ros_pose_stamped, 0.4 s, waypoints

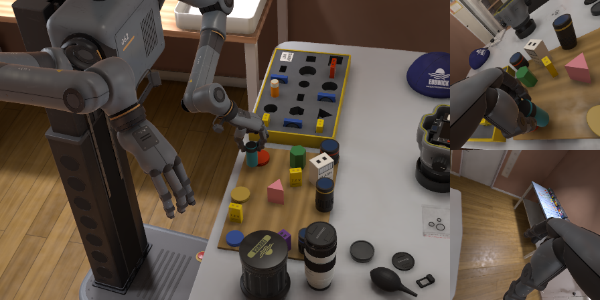R 421 -478 600, -1 0 -100, 87 -50 -1, 96, tips 17 -13 122, 29 106 123, 6 107 125, -18 107 121. L 349 149 109, 0 -1 -100, -87 -50 0, 27, tips 17 -23 124, 25 -67 125, 6 -67 125, -13 -40 61. Base. Camera 895 -1243 1517, -30 66 -69, 93 35 -7
right_pose: {position: {x: 0.4209, y: -0.4777, z: 0.5996}, orientation: {x: -0.865, y: -0.501, z: 0.003, w: 0.002}}
right_gripper: {position: 0.0960}
right_thumb: {thumb_x: 0.0169, thumb_y: -0.0127, thumb_z: 0.1219}
right_index: {index_x: 0.0291, index_y: 0.1060, index_z: 0.1235}
right_middle: {middle_x: 0.0056, middle_y: 0.1070, middle_z: 0.1246}
right_ring: {ring_x: -0.0180, ring_y: 0.1068, ring_z: 0.1211}
left_pose: {position: {x: 0.3487, y: 0.1491, z: 0.1086}, orientation: {x: 0.866, y: -0.500, z: 0.002, w: 0.004}}
left_gripper: {position: 0.0272}
left_thumb: {thumb_x: 0.0167, thumb_y: -0.0231, thumb_z: 0.1236}
left_index: {index_x: 0.0253, index_y: -0.0671, index_z: 0.1248}
left_middle: {middle_x: 0.0056, middle_y: -0.0666, middle_z: 0.1250}
left_ring: {ring_x: -0.0132, ring_y: -0.0404, ring_z: 0.0609}
base: {forward: 0.0000, left: 0.0000, turn_left: 0.000}

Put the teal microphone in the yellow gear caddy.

right_pose: {position: {x: 0.4204, y: -0.4769, z: 0.6001}, orientation: {x: -0.865, y: -0.501, z: 0.003, w: 0.002}}
left_pose: {position: {x: 0.3593, y: 0.2366, z: 0.1530}, orientation: {x: 0.866, y: -0.500, z: 0.003, w: 0.004}}
left_gripper: {position: 0.0127}
left_thumb: {thumb_x: 0.0177, thumb_y: -0.0391, thumb_z: 0.1196}
left_index: {index_x: 0.0244, index_y: -0.0584, index_z: 0.1226}
left_middle: {middle_x: 0.0056, middle_y: -0.0589, middle_z: 0.1225}
left_ring: {ring_x: -0.0132, ring_y: -0.0414, ring_z: 0.0579}
